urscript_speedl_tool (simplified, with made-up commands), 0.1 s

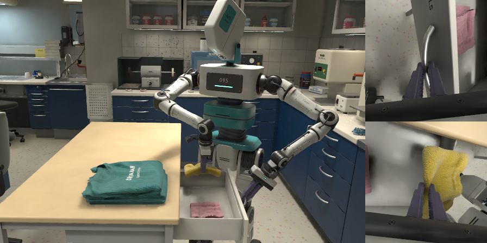R 115 641 1431, -1 96 27, -4 -27 96, 11. L 297 725 1276, -59 81 -1, -81 -59 0, 12. Base. Camera 1442, 0 26 97, 100 -2 0

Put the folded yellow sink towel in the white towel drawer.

right: speedl(in_tool([0.006, -0.088, 0.040, 0.02, -0.07, 0.05]), a=5)
right: rq_move(241)
left: speedl(in_tool([0.000, 0.000, 0.000, 0.00, 0.00, 0.00]), a=5)
left: rq_move(254)
set_base([0.000, 0.000, 0.00])
